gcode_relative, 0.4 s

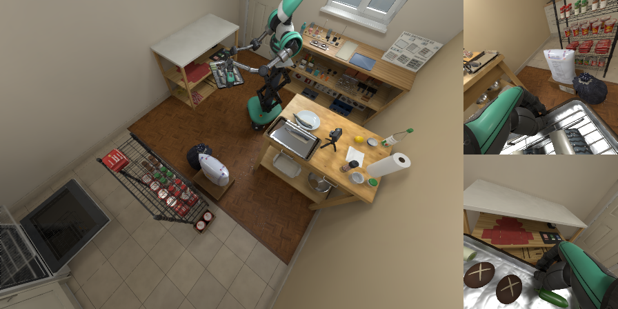R 552 -194 930, 28 -8 -96, 12 -99 12, 0, tips 16 41 124, 21 53 126, 4 53 124, -13 54 122, -28 54 109. L 597 233 929, 24 0 -97, 12 -99 3, 0, tips 15 -41 124, 23 -53 125, 3 -53 123, -13 -53 121, -28 -51 109. Base. Camera 786 1556 2077, -9 -42 -90, -99 16 2

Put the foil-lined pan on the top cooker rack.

T1 G91 G1 X0.0 Y0.0 Z0.0 A0.0 B0.0 C0.0 S0.5
M100 (base) 59.5 5.2 4.3
